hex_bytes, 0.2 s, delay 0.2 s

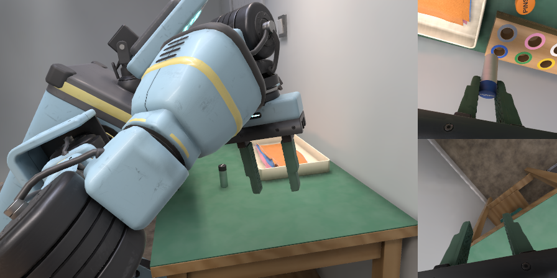R 75 192 407, 15 99 -6, -91 16 38, 45. L 261 236 1175, 47 88 6, -13 0 99, 22. Base. Camera 1178, -3 27 96, 99 11 0

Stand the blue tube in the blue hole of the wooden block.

80080080080080080097B7F485B8C77E37FF7C6D6A800800800
